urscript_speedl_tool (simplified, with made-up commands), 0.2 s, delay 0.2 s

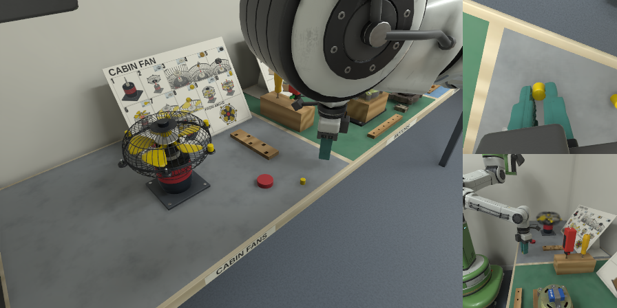R 227 488 651, 0 100 0, -34 0 -94, 13. Base. Camera 531, -4 59 81, 100 7 0

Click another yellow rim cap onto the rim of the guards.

speedl(in_tool([-0.177, 0.141, -0.138, 0.04, -0.01, -0.44]), a=5)
rq_move(255)
set_base([0.000, 0.000, 0.00])
